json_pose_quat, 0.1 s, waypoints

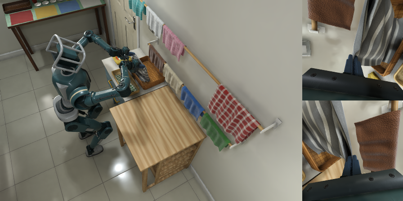R 614 -79 238, 88 2 -48, 48 2 88, 3. L 604 99 242, 88 2 -47, -47 -1 -88, 4. Base. Camera 9 -1206 1510, 31 50 -81, 87 -49 3
{"right": {"position": [0.614, -0.079, 0.238], "rotation": [0.359, 0.599, 0.619, 0.360], "gripper": 0.003}, "left": {"position": [0.604, 0.099, 0.242], "rotation": [0.369, -0.612, 0.600, -0.360], "gripper": 0.004}, "base": [0.000, 0.000, 0.000]}

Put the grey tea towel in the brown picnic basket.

{"right": {"position": [0.632, -0.079, 0.227], "rotation": [0.355, 0.602, 0.620, 0.357], "gripper": 0.002}, "left": {"position": [0.622, 0.098, 0.230], "rotation": [0.366, -0.614, 0.603, -0.355], "gripper": 0.005}}
